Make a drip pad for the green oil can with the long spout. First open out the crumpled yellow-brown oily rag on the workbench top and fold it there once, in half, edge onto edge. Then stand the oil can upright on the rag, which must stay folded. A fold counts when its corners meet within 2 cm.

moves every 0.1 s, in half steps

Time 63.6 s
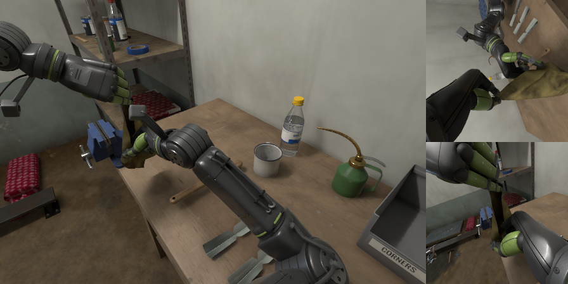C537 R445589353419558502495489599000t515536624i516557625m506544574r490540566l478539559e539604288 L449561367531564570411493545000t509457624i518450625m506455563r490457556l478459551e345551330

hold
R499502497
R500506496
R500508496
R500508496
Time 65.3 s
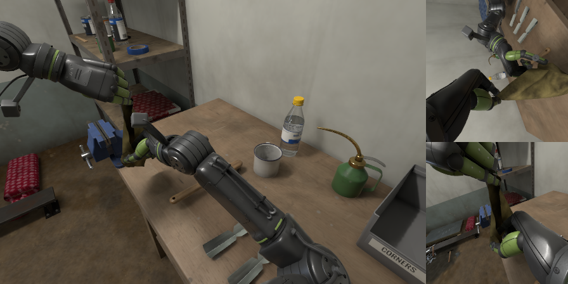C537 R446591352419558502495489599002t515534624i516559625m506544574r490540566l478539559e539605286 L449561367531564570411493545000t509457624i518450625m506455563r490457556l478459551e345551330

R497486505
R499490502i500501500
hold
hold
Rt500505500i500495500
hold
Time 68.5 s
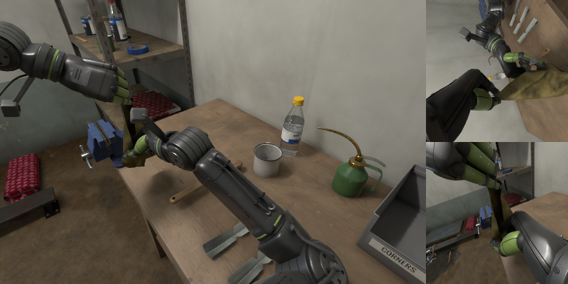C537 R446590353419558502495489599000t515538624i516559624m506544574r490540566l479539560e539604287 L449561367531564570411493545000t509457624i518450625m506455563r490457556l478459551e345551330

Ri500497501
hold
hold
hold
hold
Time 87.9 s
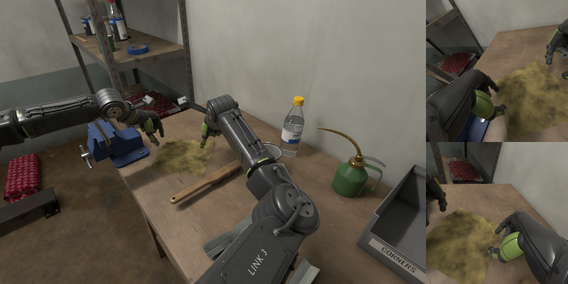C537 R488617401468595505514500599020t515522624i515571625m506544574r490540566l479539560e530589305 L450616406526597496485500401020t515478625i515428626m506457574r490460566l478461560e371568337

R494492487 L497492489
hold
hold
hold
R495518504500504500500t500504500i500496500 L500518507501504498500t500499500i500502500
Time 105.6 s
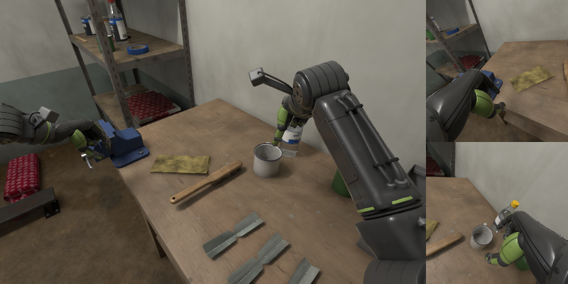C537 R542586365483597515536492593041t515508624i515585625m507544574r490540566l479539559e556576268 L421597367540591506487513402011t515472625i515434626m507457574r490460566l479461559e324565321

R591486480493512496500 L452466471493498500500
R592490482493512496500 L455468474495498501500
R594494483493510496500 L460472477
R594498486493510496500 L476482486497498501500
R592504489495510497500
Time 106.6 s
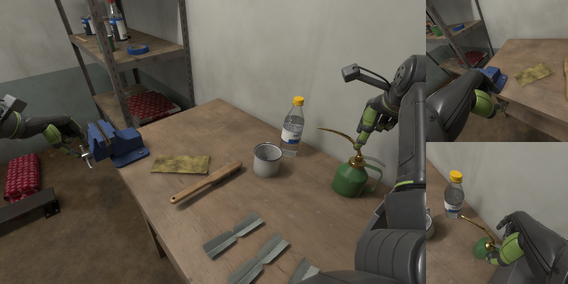C537 R591588361490599506551500586041t515508624i515585625m507544574r490540566l479539559e555571273 L412591361540592503489509401011t515472625i515434626m507457574r490460566l479461559e316562314

R539506497498504496500
R520500498
R504498498
hold
hold
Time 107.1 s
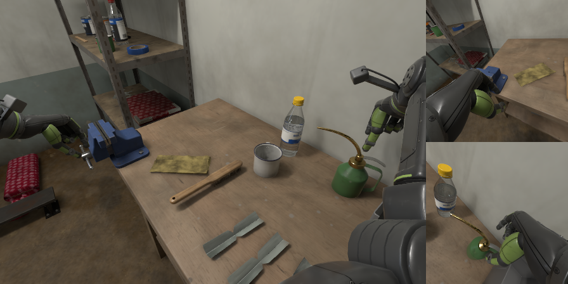C537 R595589361491599506552500585041t515508624i515585625m507544574r490540566l479539559e554570276 L412591361540592503489509401011t515472625i515434626m507457574r490460566l479461559e316562314

hold
hold
R497496501
hold
hold
R497496498
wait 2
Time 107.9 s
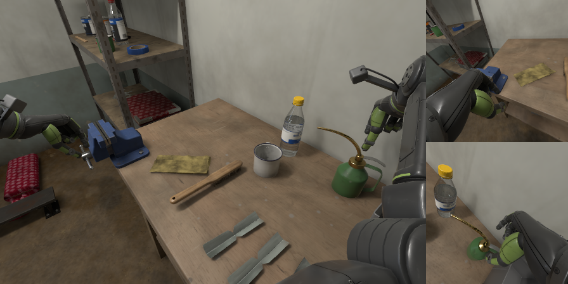C537 R595589362492599506552500585041t515508624i515585625m507544574r490540566l479539559e553570276 L412591361540592503489509401011t515472625i515434626m507457574r490460566l479461559e316562314

R502518501
R502542504501502503500
R502562504
R502568501
R498562499
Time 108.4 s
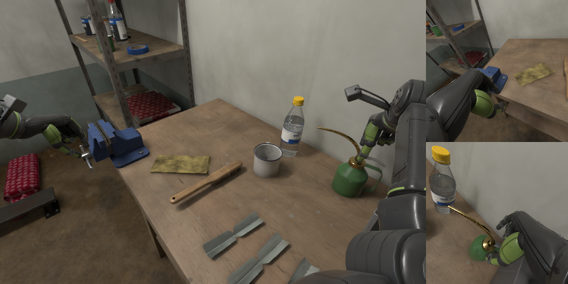C537 R596602363490599506553501585041t515508624i515585625m507544574r490540566l479539559e554575275 L412591362540592503489509401011t515472625i515434626m507457574r490460566l479461559e316562314

R497546498t500505500i500495500
R498530496t500509500i500493500
R497516498t500504500i500496500
R497506498t501511499i501490499m500500499r500500499l500500499
Rt500499500i500501500m499500500r500500501l501500500
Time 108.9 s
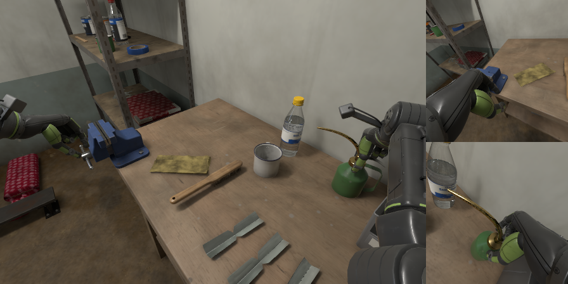C537 R596610363490599506553500585031t515515624i515579625m507544574r490540566l479539559e555579273 L412591361540592503489509401011t515472625i515434626m507457574r490460566l479461559e316562314

Rr500500501
Rt499503500i499496500r500500501l500500501
Rt500502500i500496500
Rt501509499i501491499m501500500r500500498l500500499
Rt502519496i502481496m501500497r500500497l501500497
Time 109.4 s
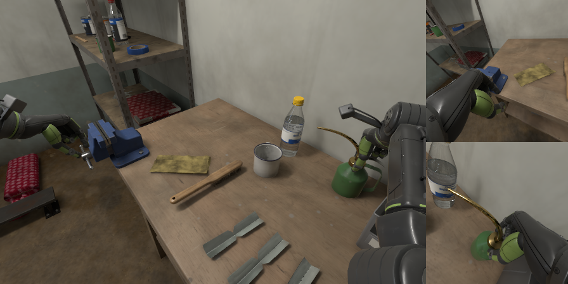C537 R596610362490599506553500585025t515519624i515574625m506544573r490540566l478539560e555579273 L412591361540592503489509401011t515472625i515434626m507457574r490460566l479461559e316562314

Rt502530492i503472492r500500497
Rt502530491i503474491m500500497r500500497l501500497
R498496499t503531491i504473491m500500497r500500497l501500497
Ri504472491m500500497r500500497
Rm500500497r500500497l500500498
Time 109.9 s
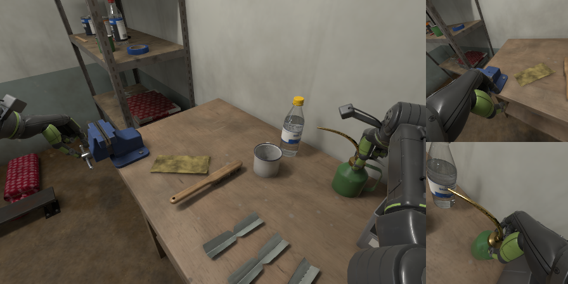C537 R596610362490599506553500585019t515523624i517570625m507544569r490540561l480539555e555579273 L412591361540592503489509401011t515472625i515434626m507457574r490460566l479461559e316562314

Ri503472490m500500497r500500497l500500498
hold
R497494498m500500497r500501498l500501498
R493478500
R486458501499498497500
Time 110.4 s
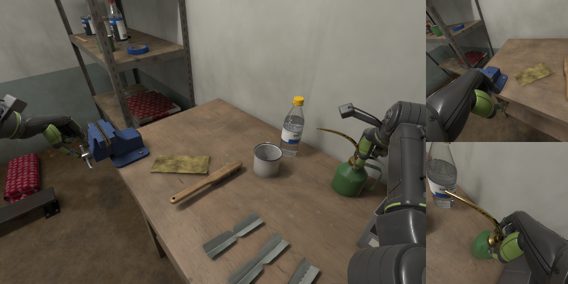C537 R595609363490599505553501585019t515523624i518570625m507544565r491540558l479540552e555578273 L412591362540592503489509401011t515472625i515434626m507457574r490460566l479461559e316562314

R479432504m500501498r499501499l500501499
R476412502501498498500
R470408503500496500500e494464518
R465414505500496500500t505529490r500501499l500501499
R446428510500494500500
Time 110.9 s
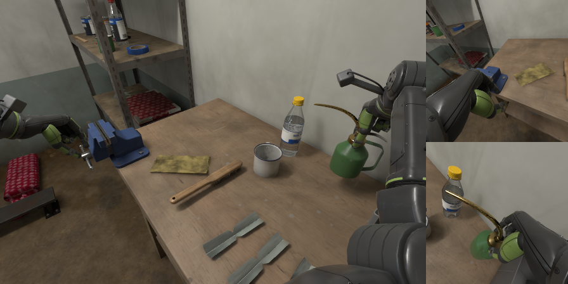C537 R589589364491599505551500586020t514523624i518570625m507545563r490541557l478541551e554571276 L412591361540592503489509401011t515472625i515434626m507457574r490460566l479461559e316562314

R426442515500492500500
R411462517500492500500r500501499
R402478521500492500500
R397488521500492500500
R397488521500492500500e492502514
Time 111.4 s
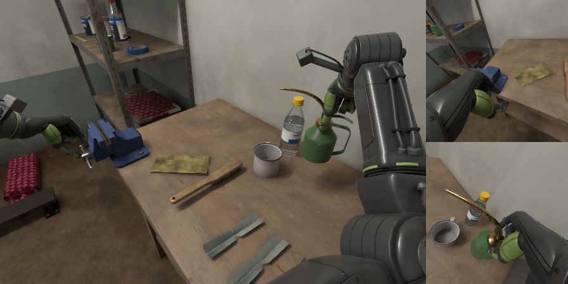C537 R566581369491600505545500590020t516523624i518571625m507545563r490542556l478542551e552571279 L412591362540592503489509401011t515472625i515434626m507457574r490460566l479461559e316562314

R397490521500492500500e491500520
R399490522500490500500e486500527
R397492521500490500500e483500532
R399496522500492500500e481502535
R399496522500492500500e478502538
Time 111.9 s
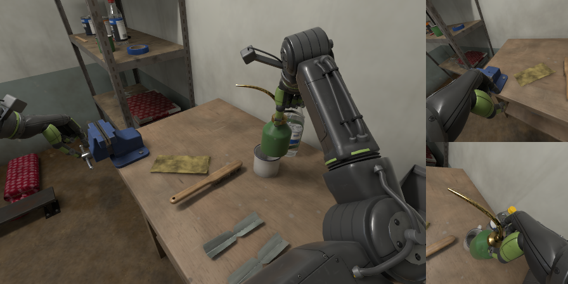C537 R539581375491600504537500593020t516523624i518571625m507545563r490542556l478542551e549571285 L412591362540592503489509401011t515472625i515434626m507457574r490460566l479461559e316562314

R399498522499490502500t505529490i501471489e473500538
R398502523499490502500
R398504523500490500500
R398506523502490501500
R401510523502490501500
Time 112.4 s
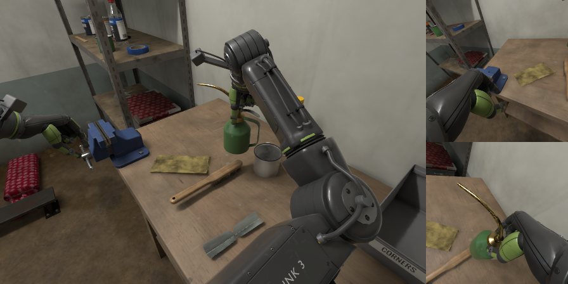C537 R512582381491600503529500596020t519523624i514570625m507545563r490542556l478542551e541572296 L412591362540592503489509401011t515472625i515434626m507457574r490460566l479461559e316562314

R402512524500490500500t500529490i505472490
R402512524500492500500
R402514524500492500500e454498542
R403520522500490500500
R411532522502492501500t499529490
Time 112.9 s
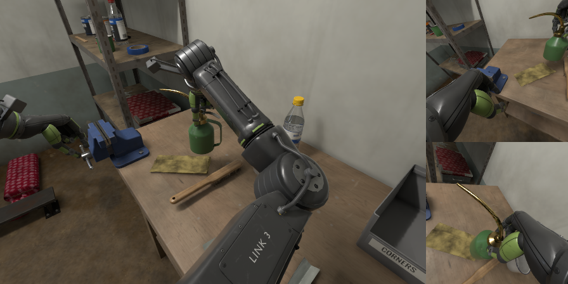C537 R486588387490600502520500598020t519523624i515570625m507545563r490542556l478542551e529573308 L412591362540592503489509401011t515472625i515434626m507457574r490460566l479461559e316562314

R419546519502494501500
R435552515500494500500
R452548511
R465542507500498500500
R475530504502498501500
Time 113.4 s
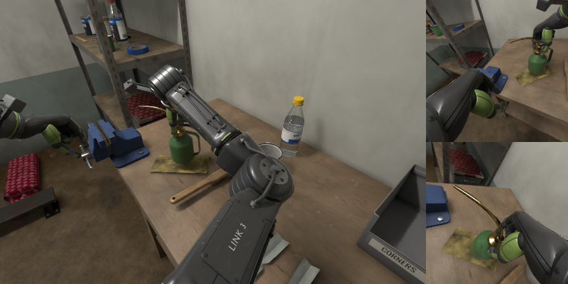C537 R469601391490600501516500599020t517523624i515570625m507545563r490542556l478542551e520579313 L411591362540592503489509401011t515472625i515434626m507457574r490460566l479461559e316562314

R487514499
Rt500529491i505471490
hold
hold
hold
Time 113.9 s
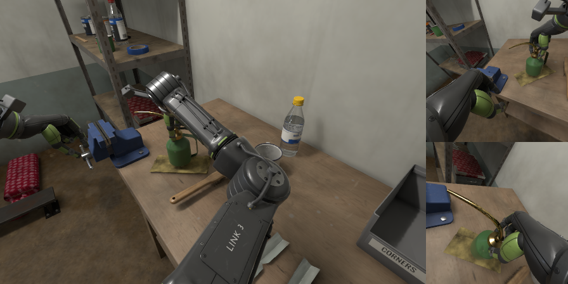C537 R467604392490599502516500599020t514523624i517570625m507545563r490542556l478542551e519581313 L412591362540592503489509401011t515472625i515434626m507457574r490460566l479461559e316562314

hold
R504496498501500498500
hold
Rt505530490
R502494497
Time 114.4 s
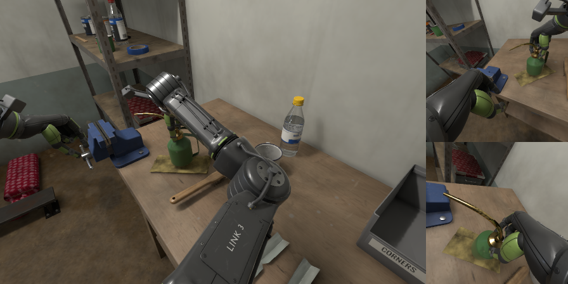C537 R468604392490600502516499599020t513523624i517570625m507545563r490542556l478542551e520581313 L411591362540592503489509401011t515472625i515434626m507457574r490460566l479461559e316562314

hold
R502496497
R501510498
R501524498
R500526496t506530490
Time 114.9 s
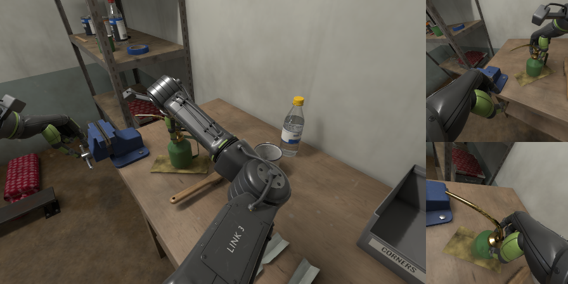C537 R468607392490600502516500599020t513523624i517570625m507545563r490542556l478542551e520582313 L411591362540592503489509401011t515472625i515434626m507457574r490460566l479461559e316562314

R500518496
R501508498
hold
hold
R499500497t504524493i502477493
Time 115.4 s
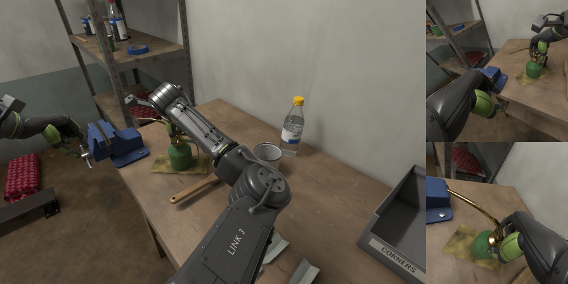C537 R468609392490600502516500599020t515523624i517570625m507545563r490542556l478542551e520584313 L411591362540592503489509401011t515472625i515434626m507457574r490460566l479461559e316562314

Rt501509498i500491498
Rt500499500i500501500
Rt500497500i500503500
R501498498t500495500i500504500
Rt500485500i499514500m500499505r500498503l500499501
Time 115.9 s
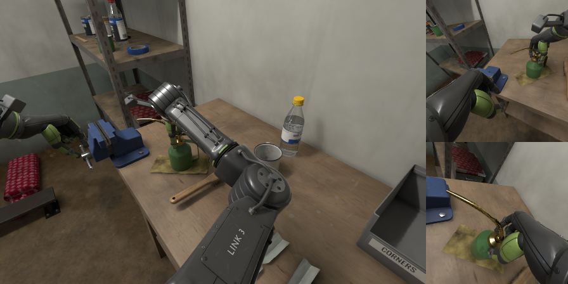C537 R468610392490600502516499599026t515519624i517574625m507545563r490542556l478542551e520584313 L411591362540592503489509401011t515472625i515434626m507457574r490460566l479461559e316562314

Rt500487500m500498507r500498506l501498505
Rt500492500i498508500m500499508r500499505l500498504
Rm500500506r500500503l501499506
Rt500501500i499499500m500500505r500500502
R502496497t501500500r500500502l501500504
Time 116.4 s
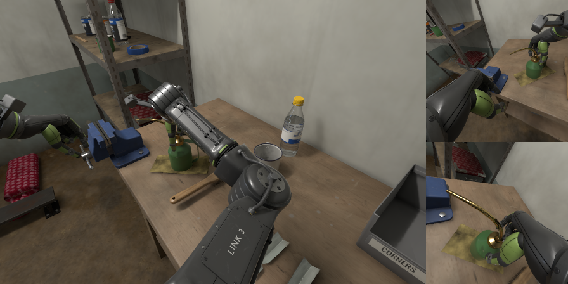C537 R468609392490600502516499599040t515509624i515585626m507543573r490541562l479539557e520584313 L411591362540592503489509401011t515472625i515434626m507457574r490460566l479461559e316562314

R502482497r500500502l500500502e501484503
R501462498i500501500r500500502l500500502
R499438497r500500502
R498424496r500500502
R499416495
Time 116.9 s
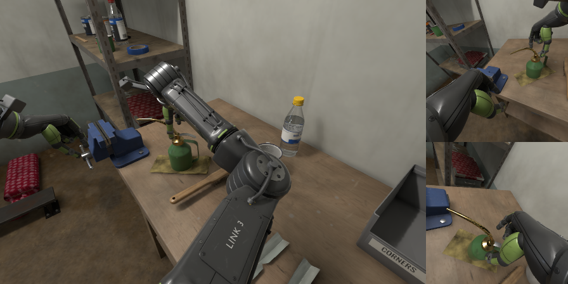C537 R468596391490600502516499599041t516508624i515586626m507543574r490541565l479539560e519577314 L411591362540592503489509401011t515472625i515434626m507457574r490460566l479461559e316562314

R497418489
R492424470
R487434448
R485448440
R485462442e511480493
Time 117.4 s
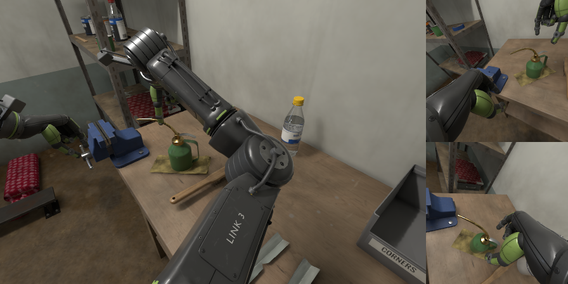C537 R465579381491600503516499599041t516508624i515586626m507543574r490541566l479539560e519569314 L411591361540592503489509401011t515472625i515434626m507457574r490460566l479461559e316562314

R486474452
R489480463
R494488478
hold
hold
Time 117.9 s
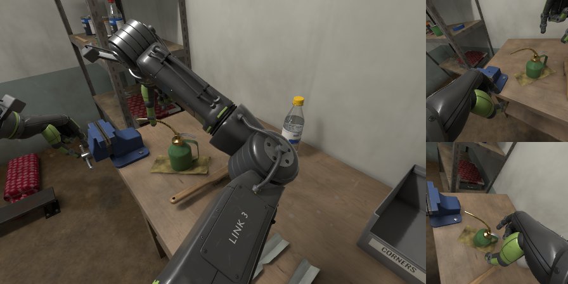C537 R463576375491600502516499599041t516508624i515586626m507543574r490541566l479539560e520566313 L411591362540592503489509401011t515472625i515434626m507457574r490460566l479461559e316562314

hold
hold
hold
hold
hold
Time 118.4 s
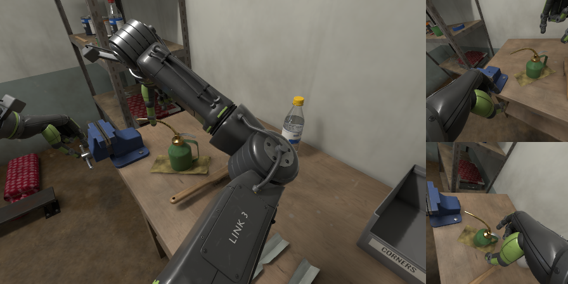C537 R463576375491600502516499599041t516508624i515586626m507543574r490541566l479539560e520566313 L411591362540592503489509401011t515472625i515434626m507457574r490460566l479461559e316562314

hold
hold
hold
hold
hold
